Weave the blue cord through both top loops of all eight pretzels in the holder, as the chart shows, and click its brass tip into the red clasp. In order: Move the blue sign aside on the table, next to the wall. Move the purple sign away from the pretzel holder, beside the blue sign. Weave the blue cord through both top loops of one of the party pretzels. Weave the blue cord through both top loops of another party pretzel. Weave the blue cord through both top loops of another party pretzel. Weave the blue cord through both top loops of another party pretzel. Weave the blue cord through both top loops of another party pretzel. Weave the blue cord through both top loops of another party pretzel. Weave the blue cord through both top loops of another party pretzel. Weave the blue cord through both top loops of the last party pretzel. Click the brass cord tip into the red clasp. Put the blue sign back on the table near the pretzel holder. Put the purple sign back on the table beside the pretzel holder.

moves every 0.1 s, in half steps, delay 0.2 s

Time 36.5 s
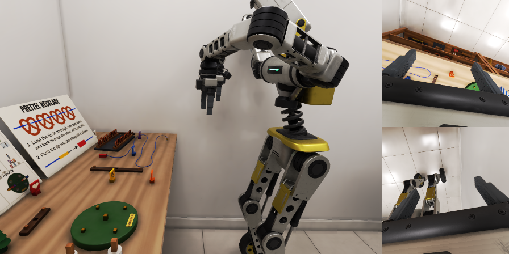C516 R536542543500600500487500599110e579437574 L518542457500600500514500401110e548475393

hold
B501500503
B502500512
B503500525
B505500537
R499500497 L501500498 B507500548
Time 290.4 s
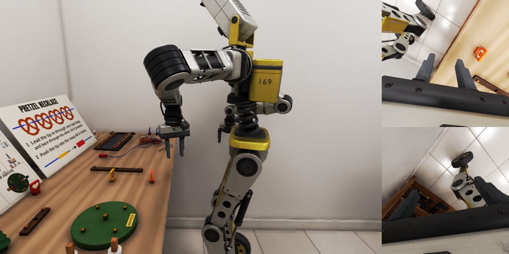C516 R563614557501600501584500446110e623541523 L489584438506600499405505469041e490501371

hold
hold
R474496496500500500460 L474500518507480505500 B500500500
R445490491500500500460 L446500539514460508500
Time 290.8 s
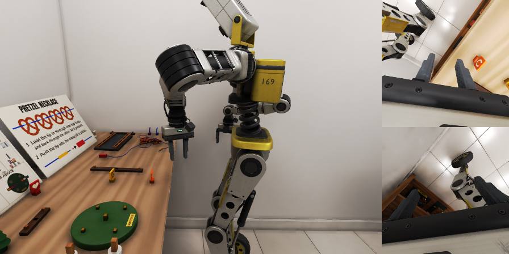C516 R560614557501600501587500450110e622541525 L492584434506600499407505463041e495501368

R420486490500500500460 L422500556515454510500
R406484487500500500460 L406500564515454512500
R401480485500500500464 L398500568514454514500e451504548
R400478482 L398500568513454516500e452504552
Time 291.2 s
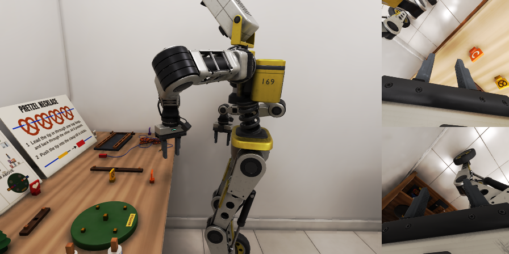C516 R550612556500600501587500451069e615549527 L482584441500600507418504443041e491501371

R401474478495498502500 L396500567511454515500
R403470473491498505500e408546516 L396504567511454517500
R405466467491496505500 L397508565508454518500
R410464467490496505500 L399508561507456520500
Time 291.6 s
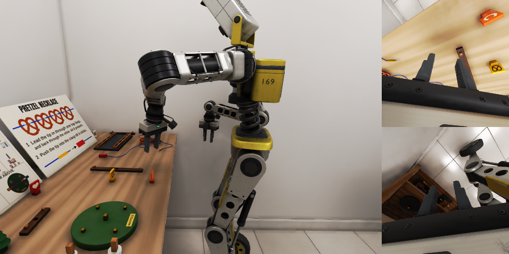C516 R528607551500600500587500451033e596563530 L459584455485598514442503418041e481503382

R415466465490496505500 L405510557505458519500e466520577
R420472464491496505500e425512522 L412510554504460517500e469518578
R420476458491496505500e435508562 L411510553502460518500e475522587
R418480451490496505500e431506557 L405514555499456519500e478526599
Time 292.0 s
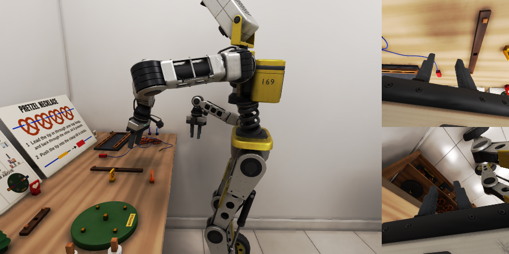C516 R508599544497600493589500454033e575570531 L437586469468594511472502404041e472508398

R417486444489496506500e425500516 L411514551499454519500e486526606
R415490439489496506500 L425510539498454521500
R416492435489496506500 L453504522496466516500
R419492434490496505500e431488479 L481500510497486507500
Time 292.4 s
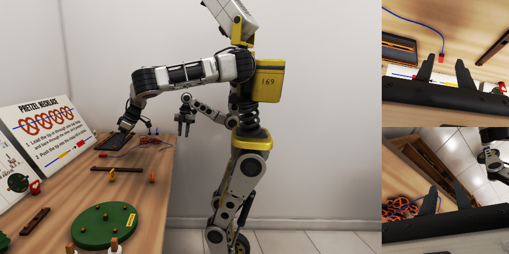C516 R490595533494599486590500456033e559571539 L418589480455589499505501400041e467513419

R426492441491496505500e440486489 L496500500
R439494453491496507500e454488503
R461496468491498505500e471492512
hold
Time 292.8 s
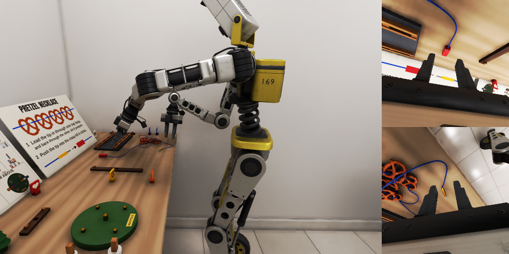C516 R473593519491597479591499459033e544569534 L411589484450586490520500402041e467516428

R498500499
hold
R499502502500500500488 L500500500500500500491
R497510497 L485518494500506500500
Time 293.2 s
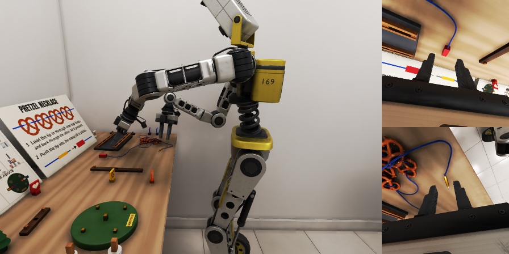C516 R468593515489596475592500460033e540568536 L412589483450586490520500402041e467516428

R496522488 L463546485500514500500
R494536483 L457560483500516500500
R493548484499502502500 L465554491
R494546487 L475542499
